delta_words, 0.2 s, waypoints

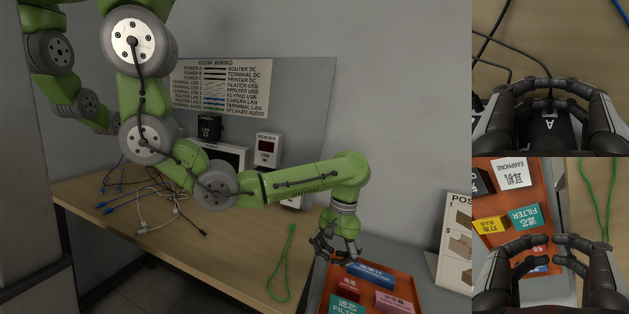R 279 413 513, 3 100 4, -78 0 63, 3, tips 19 -9 131, 18 10 130, -18 9 131, -18 -9 130. L -447 443 1227, 4 100 5, -87 1 48, 0, tips 19 5 129, 18 -5 129, -18 -10 129, -18 10 130. Base. Camera 1336, 2 28 96, 100 -6 0

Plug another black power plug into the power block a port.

R right 1 down 1 away 1 tipaway 0 close 1t500500500i500500500m500500500r500500500 L right 1 away 2 tipaway 0 open 1t500494494i500512490m500515490r500485490 B500500500
